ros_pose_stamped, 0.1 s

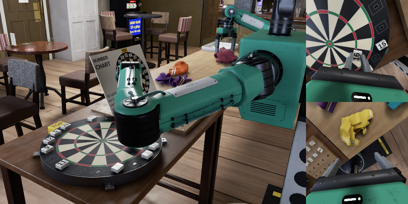R 393 -480 255, -1 0 -100, -48 -88 0, 110. L 486 314 79, 0 0 -100, -71 -70 0, 25. Base. Camera -64 1085 545, 47 -80 -37, -86 -52 2
right_pose: {position: {x: 0.3930, y: -0.4796, z: 0.2554}, orientation: {x: -0.969, y: 0.247, z: 0.003, w: 0.001}}
right_gripper: {position: 0.1100}
left_pose: {position: {x: 0.4856, y: 0.3142, z: 0.0793}, orientation: {x: 0.922, y: -0.387, z: 0.001, w: 0.001}}
left_gripper: {position: 0.0251}
base: {forward: 0.0000, left: 0.0000, turn_left: 0.000}

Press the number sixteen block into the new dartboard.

right_pose: {position: {x: 0.3928, y: -0.4795, z: 0.2555}, orientation: {x: -0.969, y: 0.247, z: 0.003, w: 0.000}}
left_pose: {position: {x: 0.4768, y: 0.3680, z: 0.0789}, orientation: {x: 0.885, y: -0.466, z: 0.002, w: 0.000}}
left_gripper: {position: 0.0000}
base: {forward: 0.0001, left: 0.0001, turn_left: 0.000}
